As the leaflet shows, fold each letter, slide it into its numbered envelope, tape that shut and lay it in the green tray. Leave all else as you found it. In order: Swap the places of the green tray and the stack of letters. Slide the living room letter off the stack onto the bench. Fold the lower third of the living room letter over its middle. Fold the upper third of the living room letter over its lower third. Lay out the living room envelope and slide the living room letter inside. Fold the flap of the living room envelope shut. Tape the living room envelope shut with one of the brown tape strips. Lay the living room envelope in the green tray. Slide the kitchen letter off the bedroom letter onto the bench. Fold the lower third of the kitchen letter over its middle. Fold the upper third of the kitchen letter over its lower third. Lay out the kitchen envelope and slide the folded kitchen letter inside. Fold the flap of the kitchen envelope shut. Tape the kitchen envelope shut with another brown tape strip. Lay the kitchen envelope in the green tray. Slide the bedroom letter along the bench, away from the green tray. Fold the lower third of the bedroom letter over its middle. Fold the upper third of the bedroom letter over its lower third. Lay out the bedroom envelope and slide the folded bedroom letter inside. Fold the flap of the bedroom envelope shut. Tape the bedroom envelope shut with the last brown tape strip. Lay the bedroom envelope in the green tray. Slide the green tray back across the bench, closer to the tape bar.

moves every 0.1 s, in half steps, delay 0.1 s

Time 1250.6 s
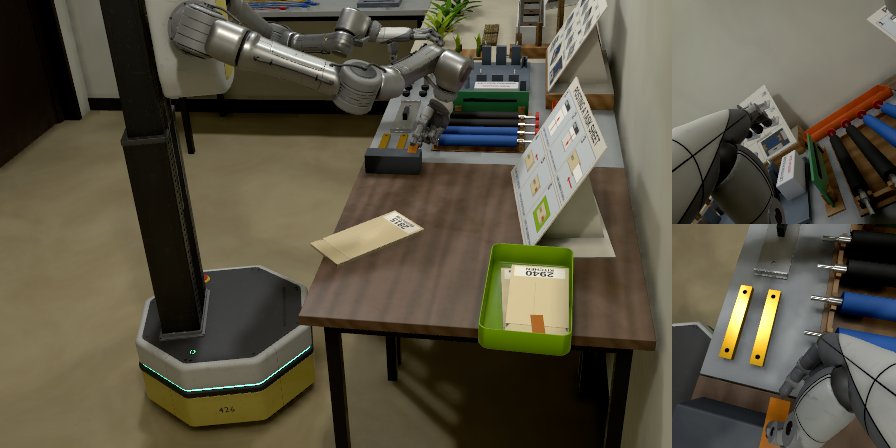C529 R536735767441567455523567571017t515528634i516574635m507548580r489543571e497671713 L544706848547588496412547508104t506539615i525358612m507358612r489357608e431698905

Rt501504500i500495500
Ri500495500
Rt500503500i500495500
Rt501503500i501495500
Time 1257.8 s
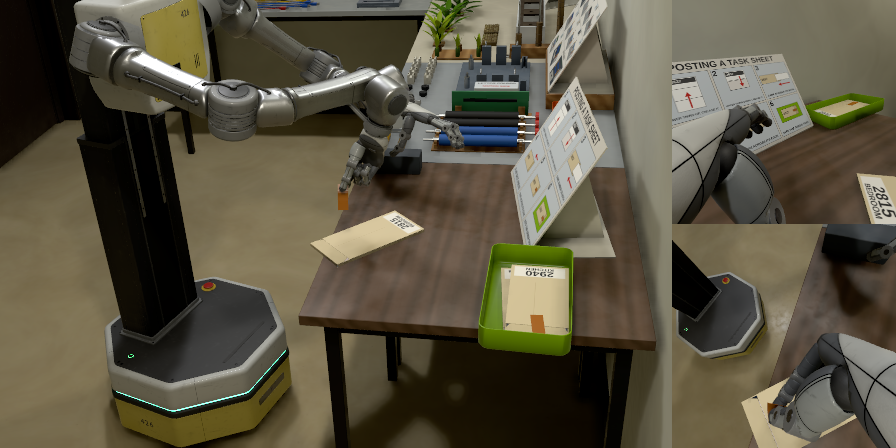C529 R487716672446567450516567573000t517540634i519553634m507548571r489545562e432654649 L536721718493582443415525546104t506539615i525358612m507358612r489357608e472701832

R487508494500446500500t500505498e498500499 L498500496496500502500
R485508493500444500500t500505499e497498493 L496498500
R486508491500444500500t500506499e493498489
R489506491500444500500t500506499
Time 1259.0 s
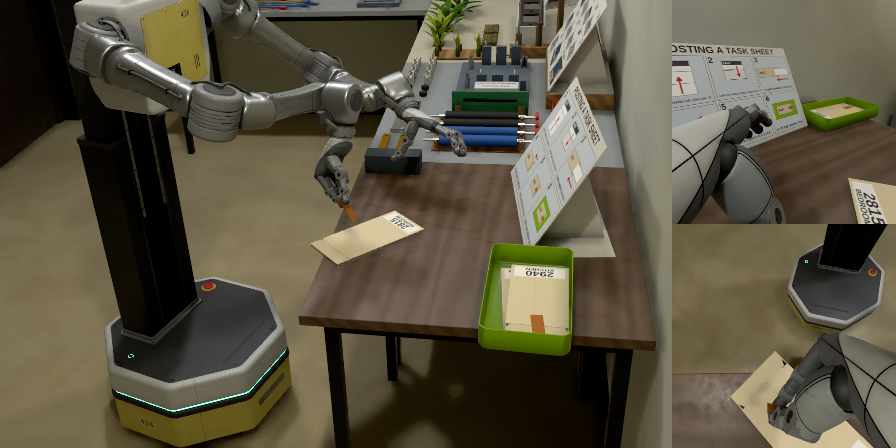C529 R485722665533567434435567535000t517540634i519553634m507548571r489545562e424651637 L536723714486577438413521545104t506539615i525358612m507358612r489357608e473701831

R488506485500444500500t500505498
R489506484500444500500t500505498
R489508484500444500500t499506498i501494498
R491508485500444500500t500505499i501495498e460502465
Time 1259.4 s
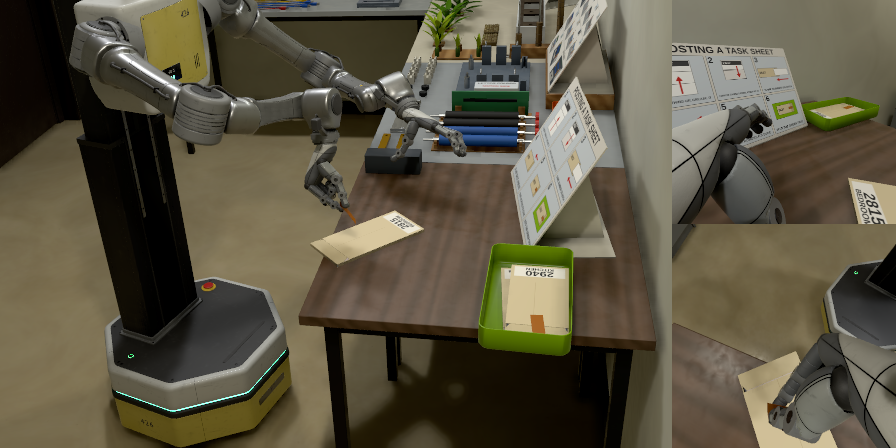C529 R484723664554567450426567510000t517540634i519553634m507548571r489545562e418649630 L536723714486577438413521545104t506539615i525358612m507358612r489357608e473701831

R492508483500444500500t500505499
R492508483500444500500t499506498
R488518481500452500500t499506498
R481532481500462500500t499505498
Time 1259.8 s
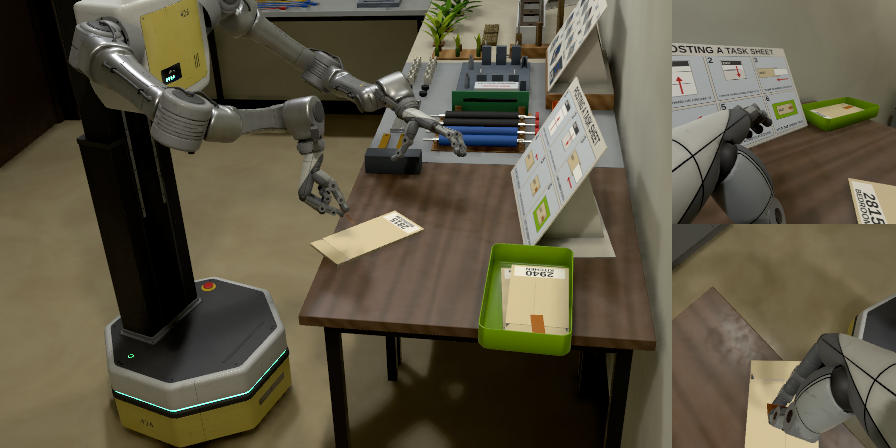C529 R484726661571568479429567476000t517540634i519553634m507548571r489545562e409648623 L536723714486577438413521545104t506539615i525358612m507358612r489357608e473701831

R479542482501476498500t500507498i501494498m500500499
R476546485t500508498i501492497m500501498r500501499
R481534488t500507498i501494498
R490516496500500500500t499505498i500495498
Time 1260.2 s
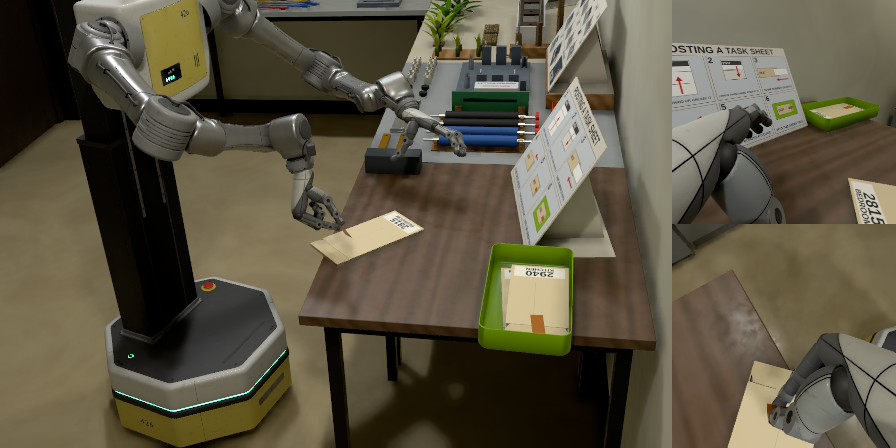C529 R480734658574567493435567463000t517540634i519552634m507548570r489545562e402651619 L536723714486577438413521545104t506539615i525358612m507358612r489357608e473701831

Rt500505498m500500501
Rt500506498r500500501
Rt500506499
Rt500506499
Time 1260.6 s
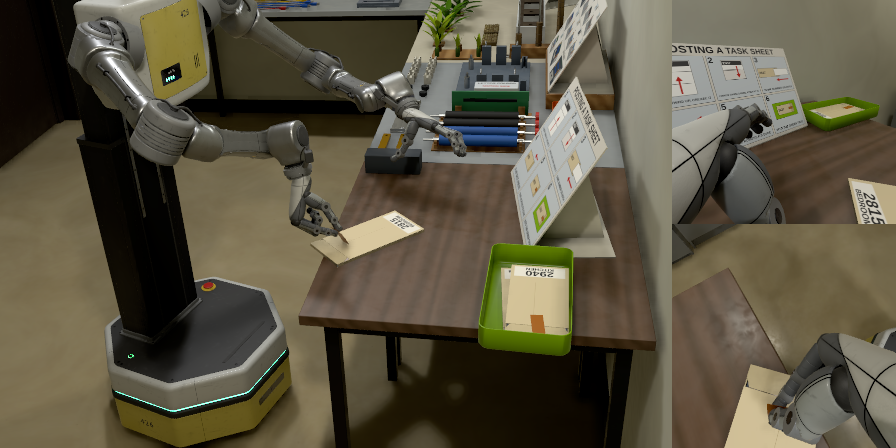C529 R479736657574567493435567463000t517539634i519552634m507549570r489546562e402652619 L536723714486577438413521545104t506539615i525358612m507358612r489357608e473701831

Rt500506499
Rt500506498r500499500 L496500500
Rt500506498
Rt500506498i501495498
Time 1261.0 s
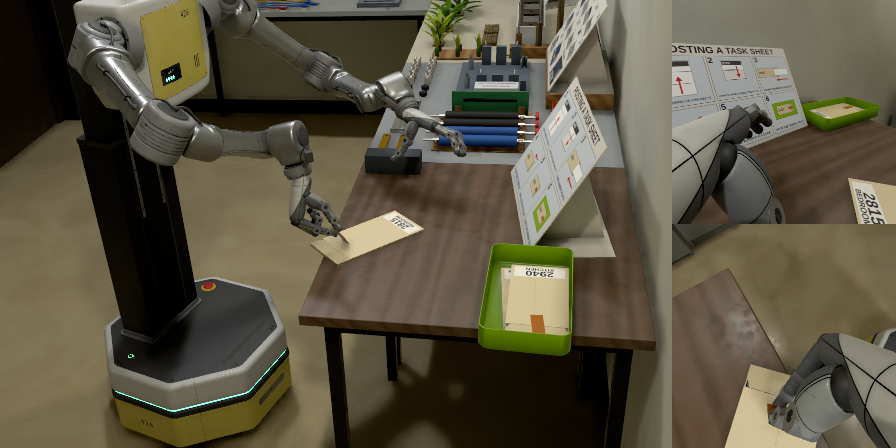C529 R479736657574567493435567463000t517540634i518553634m507549570r489546562e402652619 L536723714486577438413521545104t506539615i525358612m507358612r489357608e472701831

Rt499506498m500499501
Rt499506498
Rt499505498 L495498492
R498504496t500505498 L486502470
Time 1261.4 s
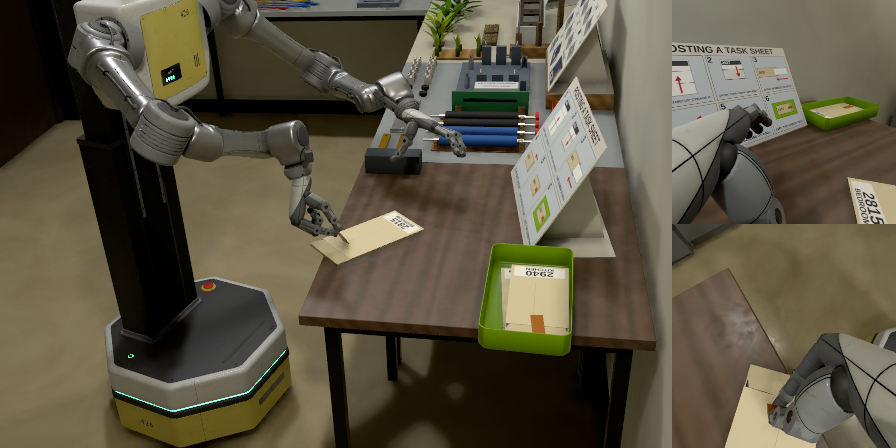C529 R479736657574567493435567463000t517540634i519553634m507548571r489545562e402652619 L536723714486577438413521545104t506539615i525358612m507358612r489357608e472701830

R499510494t500506499 L474506443
R495514492t500506499 L463510420
R492512495t500506499 L457512404
R490512496t500506498 L454514397
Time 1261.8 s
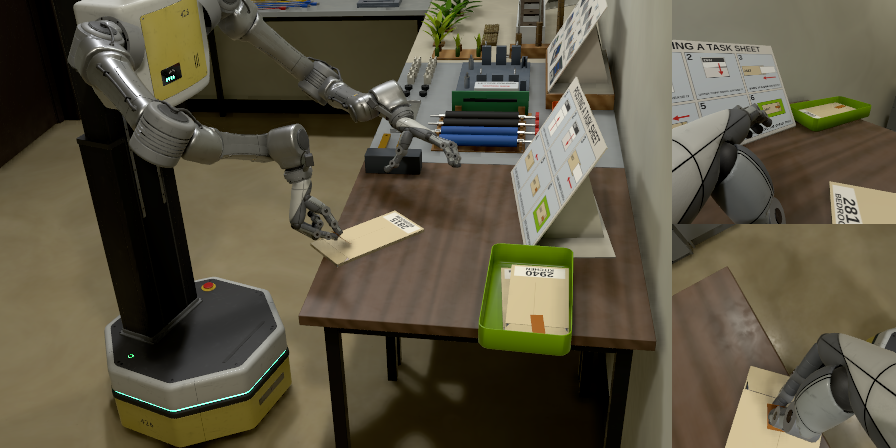C529 R479738656574567493435567463000t517540634i519553634m507548571r489545562e401653619 L531725701486577438413521545104t506539615i525358612m507358612r489357608e471706821

R492510497t500505498 L452514396501500498500
R492510497t499505498 L452514396e483516404
R492510497t499505498 L454514397
R494506498t499506499 L454514397
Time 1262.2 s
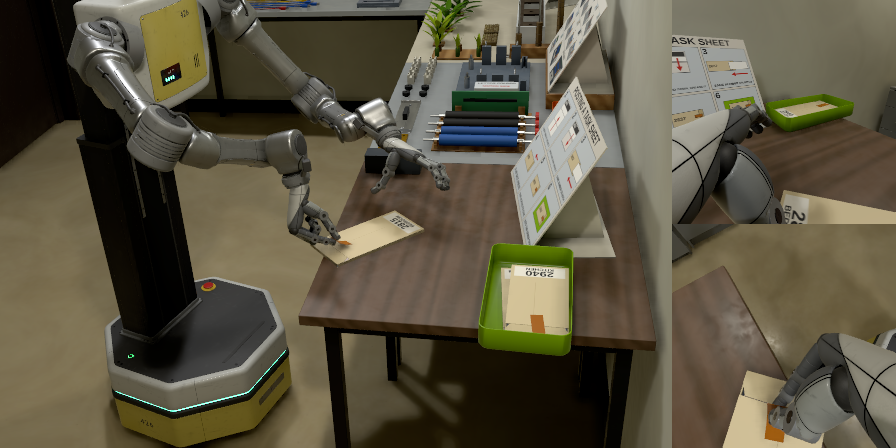C529 R477741656574567493435567463000t517540634i519552634m507548571r489545562e400654618 L521729679486577438414521546104t506539615i525358612m507358612r489357608e466711802

Rt499506499 L454514397500500500500e474502403
Rt500506499 L452512396e488488412
Rt500505498 L454516404e486486418
Rt499505498 L457522423498500499500
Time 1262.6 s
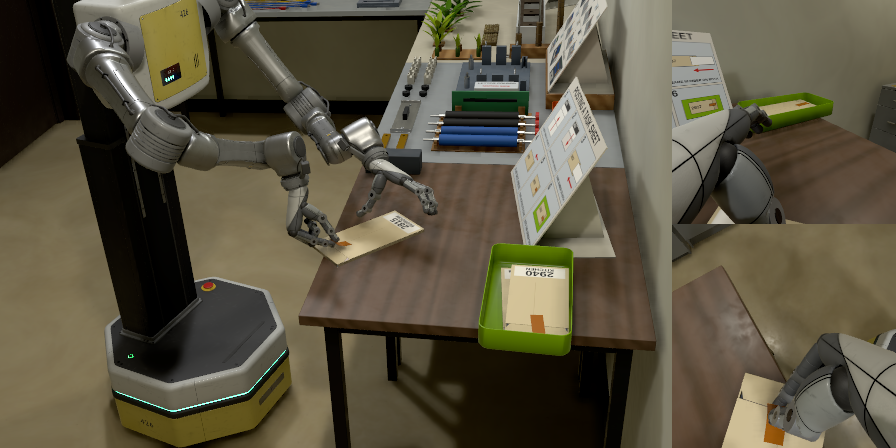C529 R477742655574567493435567463000t517540635i519553634m507548571r489545562e400655618 L513732660485578439414520546104t506539615i525358612m507358612r489357608e462711783

Rt499505498 L460528444
Rt499505498 L465534466
Rt499506498 L473536483
Rt499506499 L481534493
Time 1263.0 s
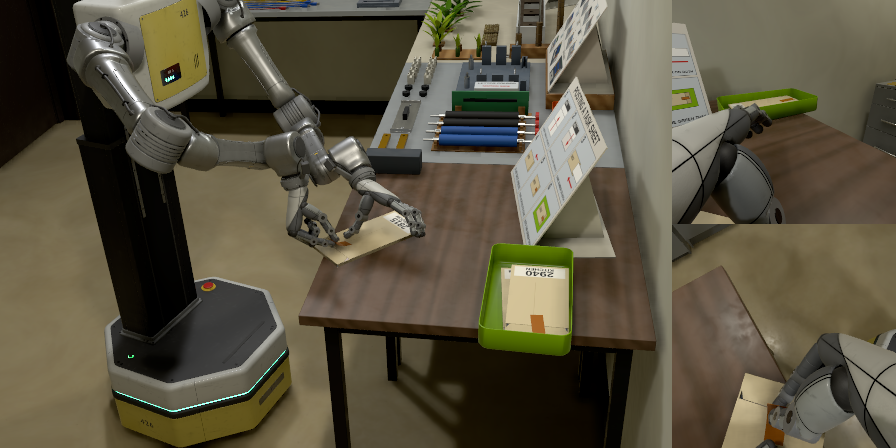C529 R477742655574567493435567463000t517540634i519552634m507548571r489545562e400655618 L505738646485577438414521546104t506539615i525358612m507358612r489357608e456712771

Rt499506499 L489528498
Rt500506499 L494516501
Rt500505498
Rt499505498
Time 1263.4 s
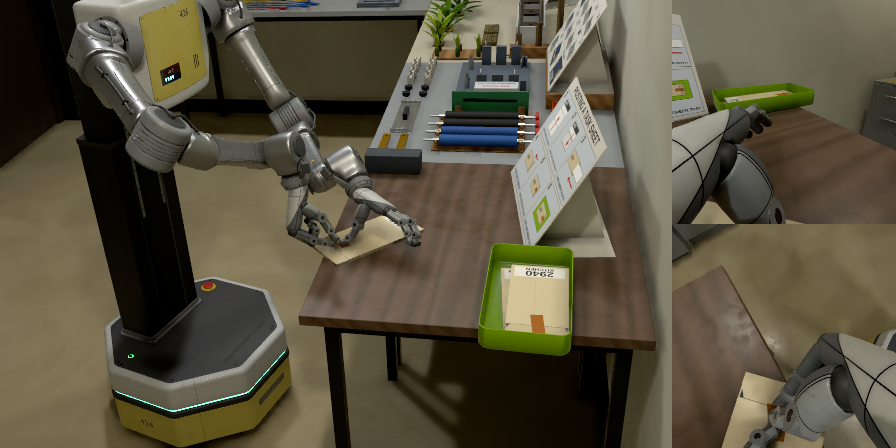C529 R477741655574567493435567463000t517540635i519553634m507548571r489545562e400655618 L502742645484577439414520547104t506539614i525358612m507358612r489357608e453712769

Rt499505498
Rt500506498
Rt500506498
R501498503t499506499
R503498502t499506499
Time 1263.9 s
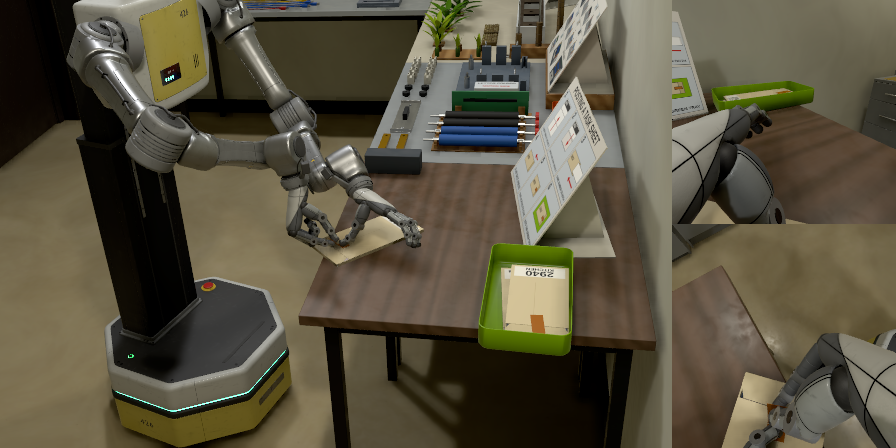C529 R477742655574567493435567463000t517540634i519552634m507548571r489545562e400655618 L502743645484578439414519547104t506539614i525358612m507358612r489357608e453712769

Rt500506498
R501500503t500506498
Rt499508497i501493497m500501499r500501499
Rt499509498i501492497m500501498
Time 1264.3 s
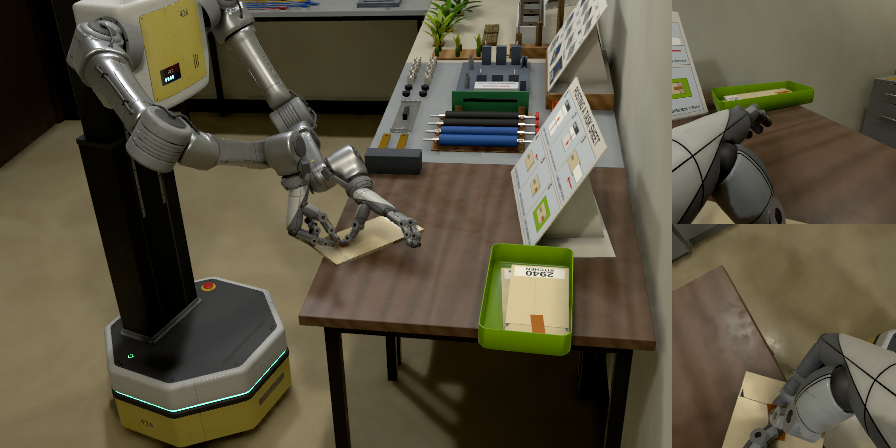C529 R477741655574567493435567463000t517540634i519552634m507548571r489545562e400655618 L502743645484578439414519547104t506539615i525358612m507358612r489357608e453712769

Rt500504499i501496499m500500499
Rt500499500i500501500m500499501r500499501
hold
R502500501t500499500i500502500
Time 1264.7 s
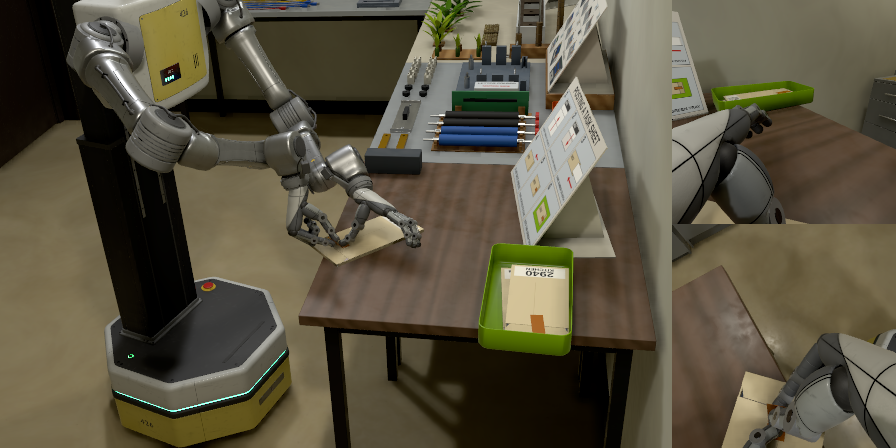C529 R477741655574567493435567463000t517539635i519552634m507548570r489546562e400655618 L502743645484578439414519547104t506539614i525358612m507358612r489357608e453712769

Rt500499500
Rt500498500i500503500
Rt499495500i499507500m500500501r500500501
Ri498512501m500500505r500499504
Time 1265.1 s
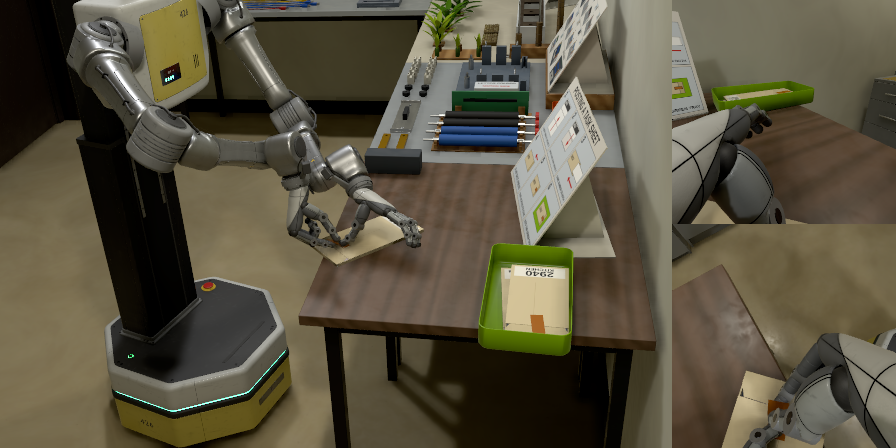C529 R477742655574567493435567463000t516538634i519554634m507547571r489545563e400655618 L502743645484578439414518547104t506539614i525358612m507358612r489357608e453712769

Rt500498500i498513501m500500506r500499506
Rt500501500i497511501m499500505r500499506
Ri498507500m499499504r500499504
R500496504m500500502r500500503
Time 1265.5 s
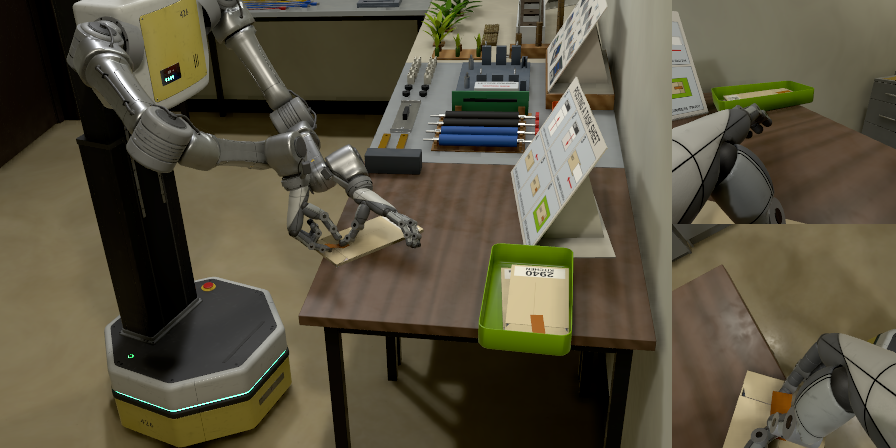C529 R477742655574567493435567463007t516534634i517567635m507547577r489544568e400655618 L502743645484578439414518547104t506540614i525358612m507358612r489357608e453712769

R500496504i499504501m500500502
R501494503i499503501r500500501
R501494503i499501501m500500501
hold
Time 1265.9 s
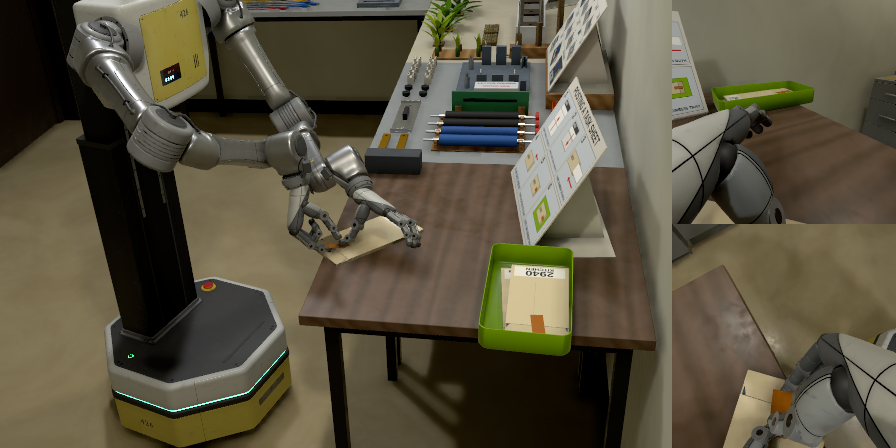C529 R478741656574567493435567463007t516535635i516570635m507547579r489544571e400655618 L502743645484578439414518547104t506540614i525358612m507358612r489357608e453712769

R496496500i499498501
R487494494i500498500
R480494490i500497500
R476492485i500497499
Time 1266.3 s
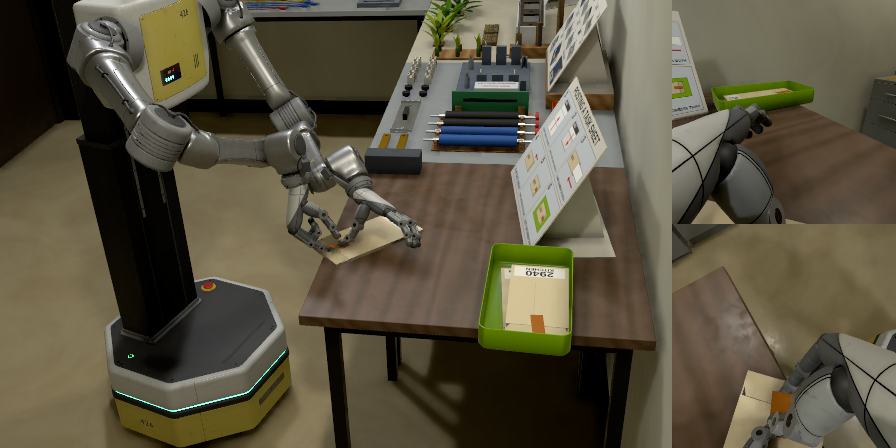C529 R477740655574567493435567463007t516535635i516569637m507547580r489543571e399654618 L502743645484578439414518547104t506540614i525358612m507358612r489357608e453712769

R475492484i500497499
R474492486
R475492484
R478494486
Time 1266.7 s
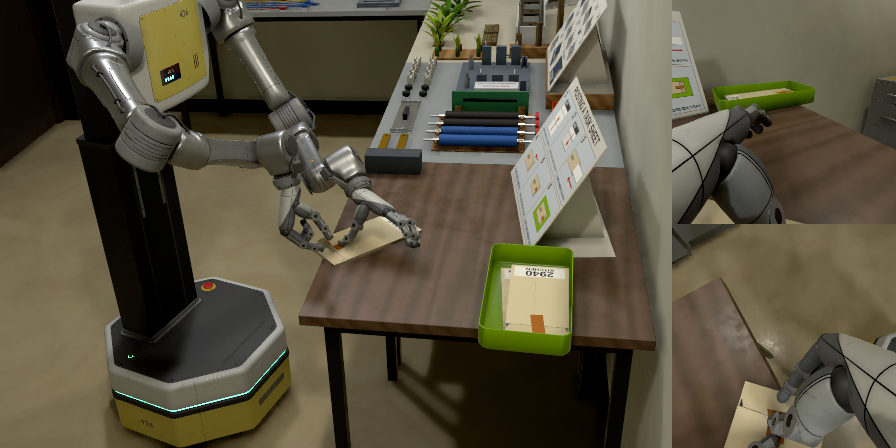C529 R472739652574567493436567463005t516535635i517566635m507547580r489543571e395653615 L501743645484578439413518546104t506540614i525358612m507358612r489357608e452713768

R480496487
R479496489
R484496492
hold
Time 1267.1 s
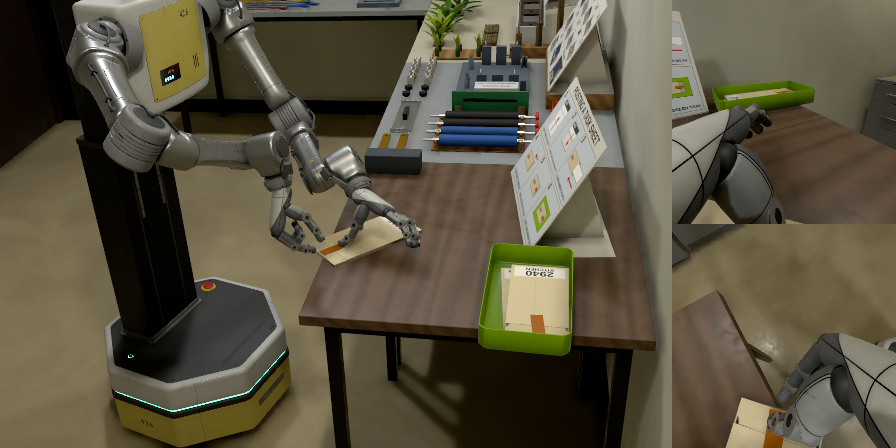C529 R467738649574567493435567463005t516535635i517566635m507547580r489543571e390651613 L501743645484578439413518546104t506540614i525358612m507358612r489357608e452712768

hold
hold
R501498503
R499496497499502502500
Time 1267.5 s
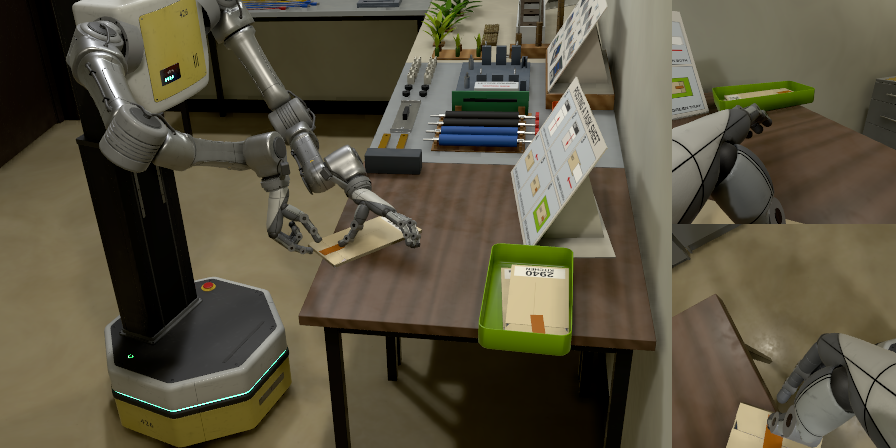C529 R467738649574567493435567463005t516535635i517566635m507547580r489543571e390651612 L501743645484578439413518546104t506540614i525358612m507358612r489357608e452713768

R502486478497510505500
R506476454497520508500 L502504504t500499501
R509468442498530511500 L496490500
R510466440500536512500 L488482497
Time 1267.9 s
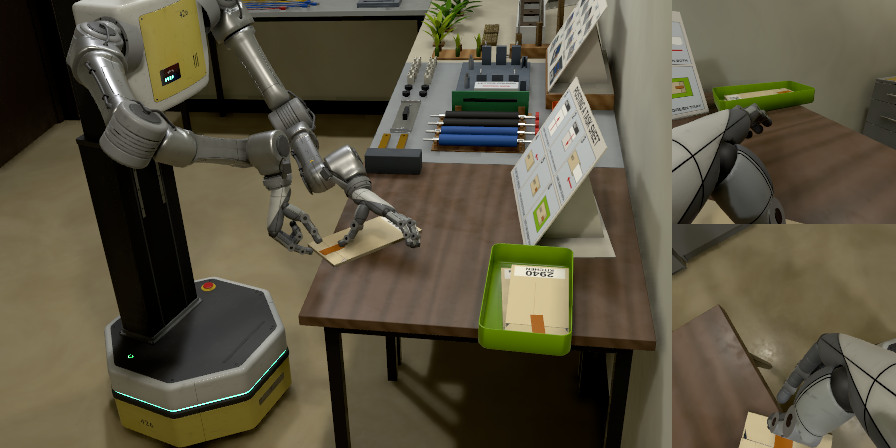C529 R467736645572569489432565466005t516535635i517566635m507547580r489543571e390648612 L501743645484578439413518546104t506540614i525358612m507358612r489357608e452712768

R510468454508540510500 L486496496
R509474470515544507500 L488512497
R510480485521546504500 L484500492t500501499
R513482491525548502500 L481486488e499494490
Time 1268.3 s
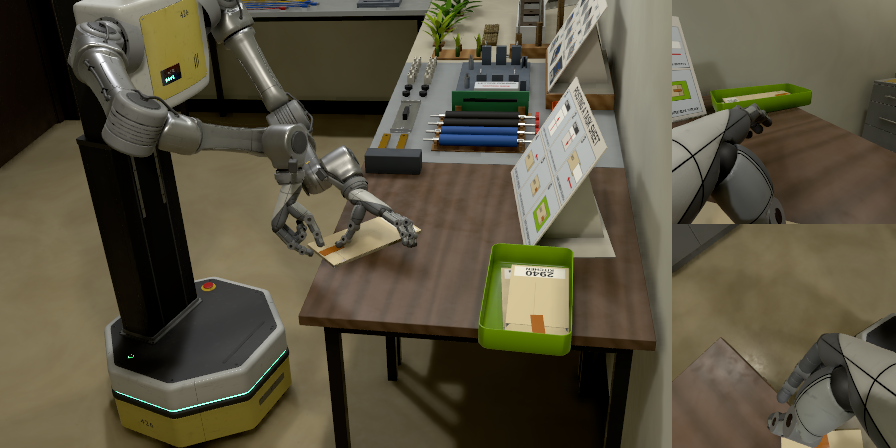C529 R469730633560575473421561492005t516535635i517566635m507547580r489543571e392643612 L499742643485577438414520546104t506539615i525358612m507358612r489357608e450713768

R513484494526548500500 L484500488e505494492
R513484494526548500500 L488514492e508494495
R513484494525548502500 L485500493
R513484494525548502500 L481486488
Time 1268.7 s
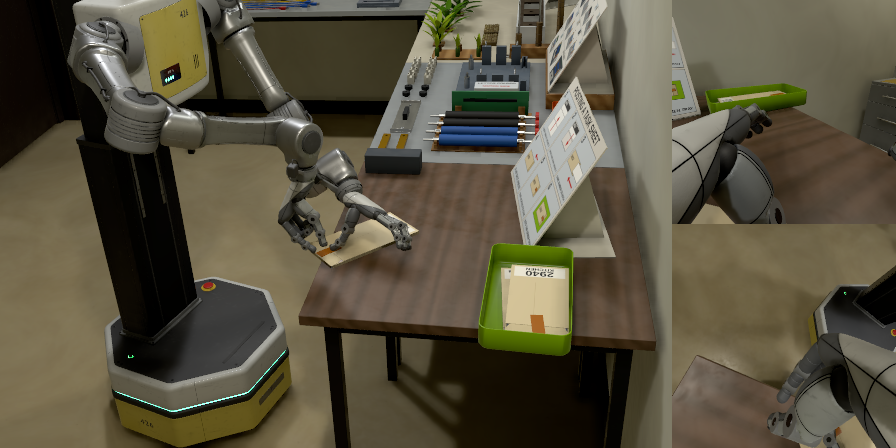C529 R471727630549581468425558530005t516535635i517566635m507547580r489543571e392642612 L496742641485577438414520546104t506540614i525358612m507358612r489357608e451713766

R513486494526548500500 L483498487e498496489
R513484491526548500500 L488516492e508492495
R511482493526548500500
R511484493524546499500 L498510503
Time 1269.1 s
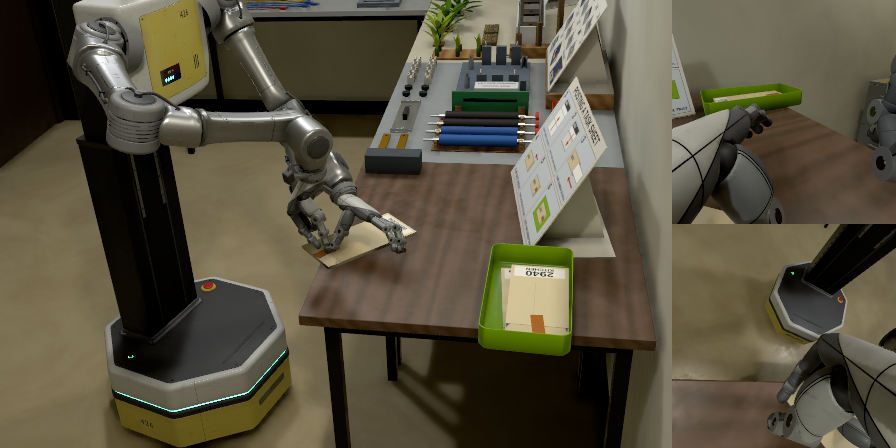C529 R473725629537587468441549565005t516535635i517566635m507547580r489543571e392642612 L493742638485577438414520546104t506540614i525358612m507358612r489357608e451712765

R511486490524546499500
R512486489526548500500
R513486491526548500500
R513486491526548500500
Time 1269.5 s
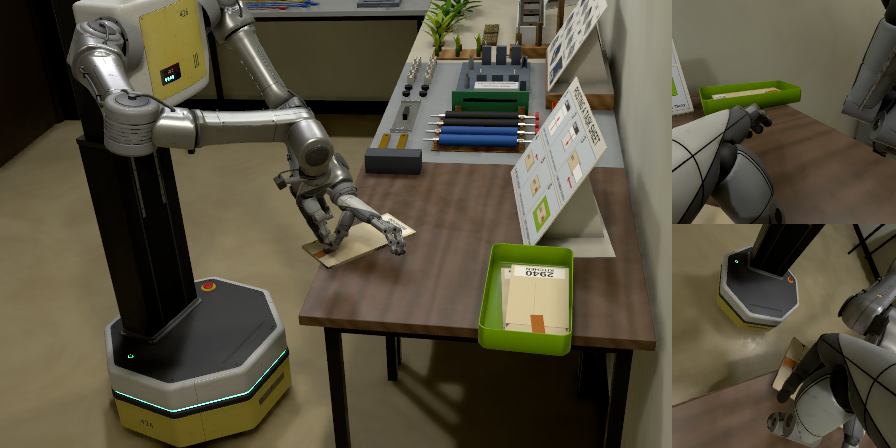C529 R475722627529592473464537586005t516535635i517566635m507547580r489543571e390643611 L493743638484578439414519547104t506540614i525358612m507358612r489357608e453711765

R513484491525548497500e489504495
R511484490527548498500
R509484489526548500500
R511486490526546500500
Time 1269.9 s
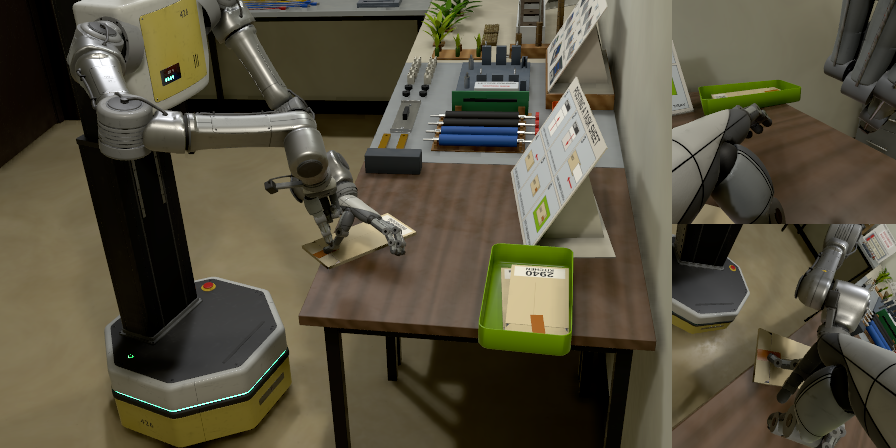C529 R478719625520597483502517599005t516535635i517566635m507547580r489543571e387644610 L493743638483578440414518547104t506540614i525358612m507358612r489357608e453711765

R511486490524546499500
R511486490524548499500
R508486491524548499500e477502492
R510484492527548498500e474500493
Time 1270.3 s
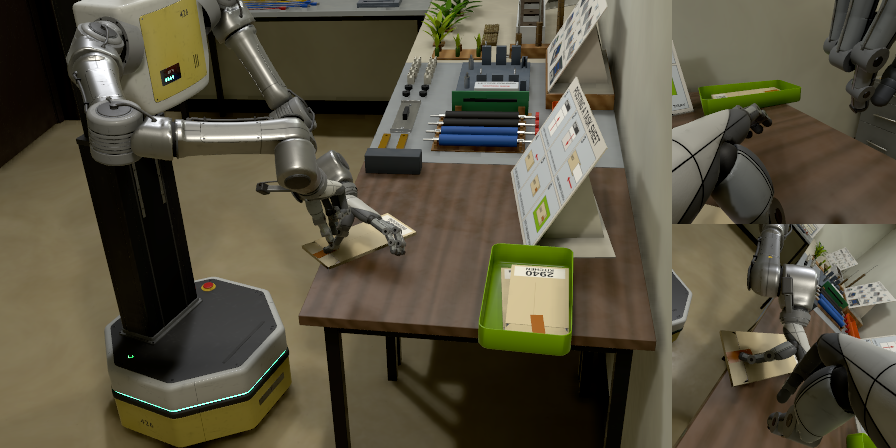C529 R480717623516599495536499593005t516535635i517566635m507547580r489543571e382646608 L493743638483578439414518547104t506540614i525358612m507358612r489357608e453711765

R508486491527548498500
R508486491524548499500
R508488491524544499500
R507490493520538498500
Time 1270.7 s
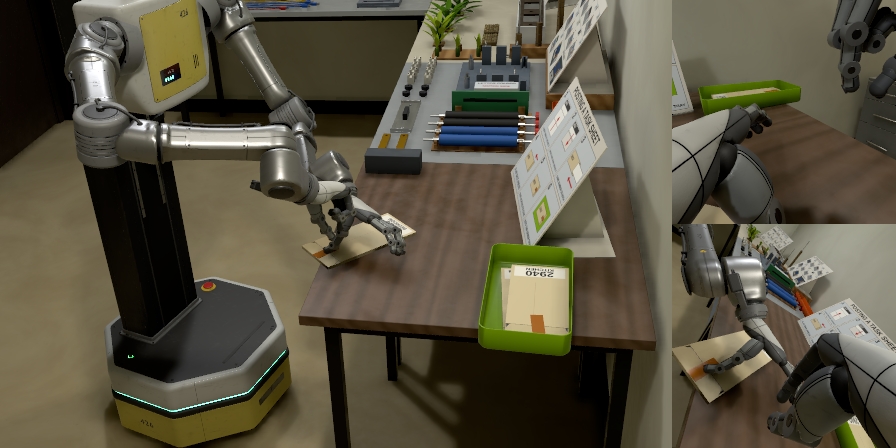C529 R482714621517598508565483574005t516535635i517566635m507547580r489543571e376645607 L493743638483578439414518547104t506540614i525358612m507358612r489357608e453711765

R505494496513524499500 Lt500500501
R500494500
hold
hold
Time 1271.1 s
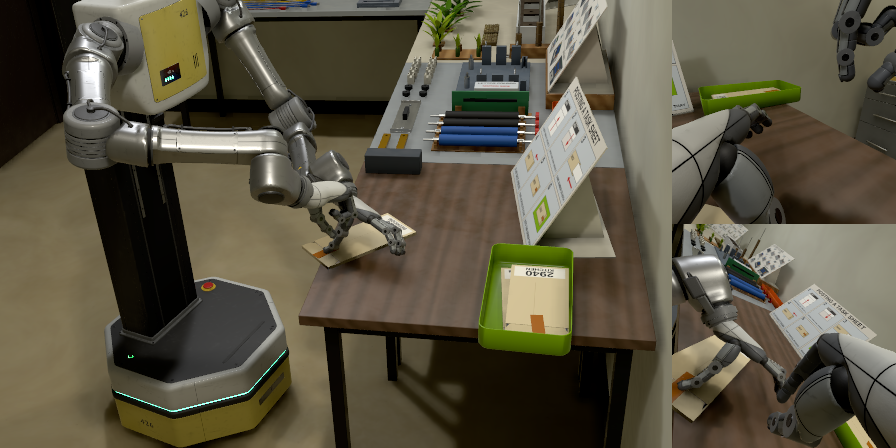C529 R483712620519597515578476558005t516535635i517566635m507547580r489543571e373645606 L493743638484578439414518547104t506539615i525358612m507358612r489357608e453711765

hold
L501502503r500501501
L501480503t500498501i500504504m500503504r500504504
L497454505497498493500t501494504i500507507m500507507r500508507
L484436514497498486500t501492507i500510509m500510509r500510509
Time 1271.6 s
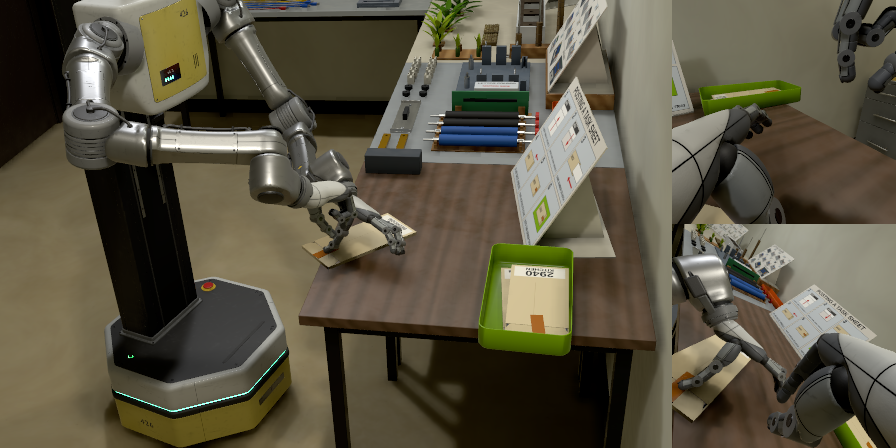C529 R483713620519597515577475558005t516535635i517566635m507547580r489543571e372645606 L493742638484578439414519547104t506539615i525359612m507358613r489358610e453711766

L468436527496500476500t501489509i500511509m500511509r500511509
L456458536497500467500t501489508i500511509m500511509r500511509e474528533
L450478542500498462500t501489506i500511509m500511509r500511508e465534537
L446490544500498462500t501491504i500511508m500511508r500511508e458536537
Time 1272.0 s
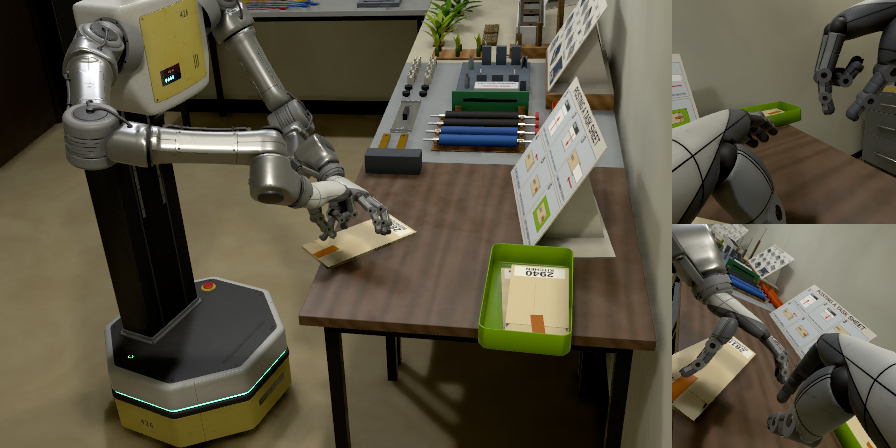C529 R483712620519597515577475558005t516535635i517566635m507547580r489543571e372645606 L488730642496578438417532546104t507527624i525371624m507371625r489371621e451715771

L444492543500498462500i500511507m500511507r500511507e455534538
L444492543499498461500t501497501i500511506m500511505r500511505e456530539
L444492543499500461500t500496502i500511504m500511503r500511503
L446494544500500462500t501494503i500511502m500511501r500511501
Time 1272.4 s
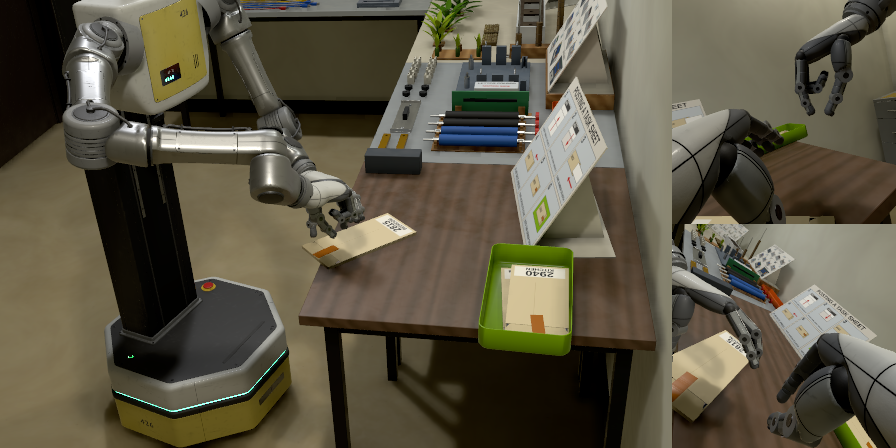C529 R483712620519597515577475558005t516535635i517566635m507547580r489543571e372645606 L478728651519576438428554544104t508518629i525385634m507385634r489385630e441722779

L447496542500498462500t500496501i500510500m500511500r500511500
L446496544499498461500t500497502i500510500m500511500r500510500e475516539
L449498543499498461500t501495502i500510500m500511500r500510500
L452506543496498462500t501492502i500510500m500511500r500511500
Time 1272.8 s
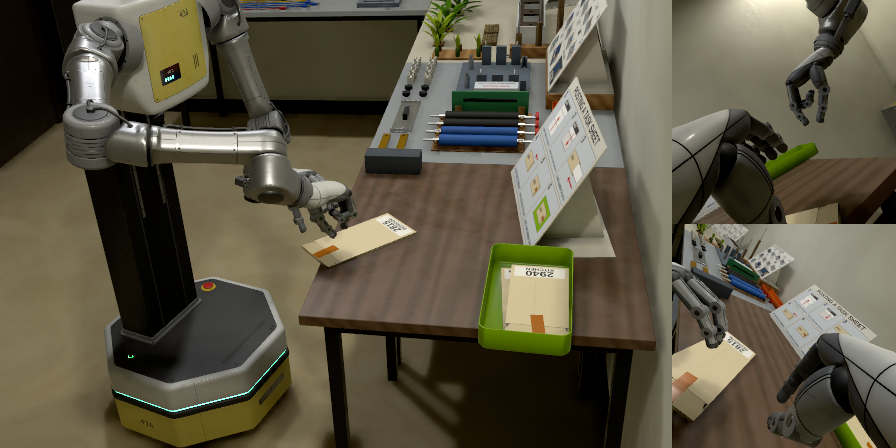C529 R483712620519597515577475558005t516535635i517566635m507547580r489543571e372645606 L468726660541568439445572543097t508513631i525399635m506399635r489399631e434727788

L455516540492498464500t502490502i500510500m500511500r500511500
L460532536485500467500t502490501i500511500m500511500r500511500
L467544533479500470500t502490500i500511500m500511500r500511500
L472552532472500473500t502489500i500511500m500511500r500511500
